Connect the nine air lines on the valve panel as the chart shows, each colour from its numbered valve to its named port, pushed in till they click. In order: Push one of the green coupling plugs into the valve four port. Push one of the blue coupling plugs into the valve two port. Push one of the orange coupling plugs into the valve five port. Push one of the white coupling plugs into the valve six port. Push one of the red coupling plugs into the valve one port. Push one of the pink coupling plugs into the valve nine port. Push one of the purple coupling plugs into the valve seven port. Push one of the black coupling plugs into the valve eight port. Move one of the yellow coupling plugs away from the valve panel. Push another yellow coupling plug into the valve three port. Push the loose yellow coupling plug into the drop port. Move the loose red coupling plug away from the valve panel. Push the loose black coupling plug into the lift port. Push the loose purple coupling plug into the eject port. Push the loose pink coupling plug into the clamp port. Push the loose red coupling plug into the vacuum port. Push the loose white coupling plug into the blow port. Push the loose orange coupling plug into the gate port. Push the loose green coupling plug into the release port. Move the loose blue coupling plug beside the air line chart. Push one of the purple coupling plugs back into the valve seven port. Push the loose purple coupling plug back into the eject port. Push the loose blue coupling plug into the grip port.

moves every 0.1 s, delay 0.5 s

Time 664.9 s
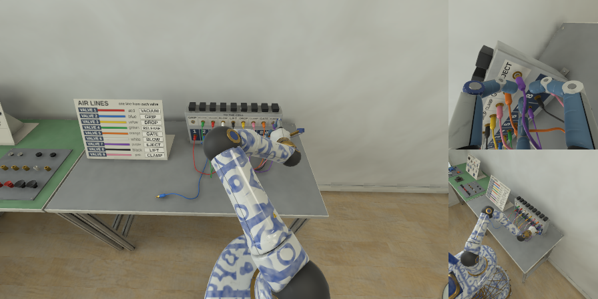C548 R563645418502527596499596473022t500482632i516510632m483510633e500582329 E500548

hold
Rt500504500i496497500m504497500
Rt500504500i496497500m504497500
Rt500504500i496498500m504497500
Rt500504500i496498500m505498500
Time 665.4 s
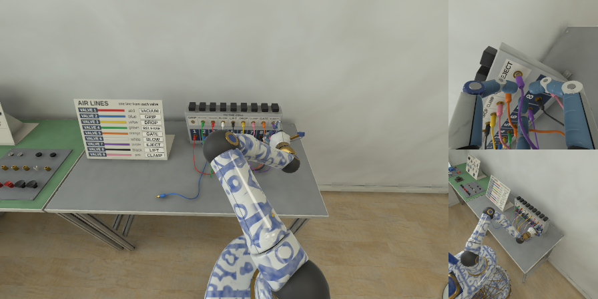C548 R563645417502521598500598479021t500482632i516510632m484509633e499586331 E500548

Rt500504500i496498500m505498500
Rt500504500i496497500m505498500
Rt500505500i495497500m505497500
Rt500506499i495497499m501499499
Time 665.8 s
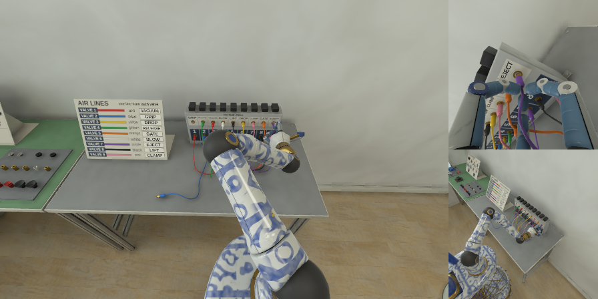C548 R563645417502521598500598479010t500487632i511506633m488506633e499586331 E500548

Rt500501499
Rt500511492i486491488m514491489
Rt500519484i477486475m524486476
Rt500524477i471483463m529483465
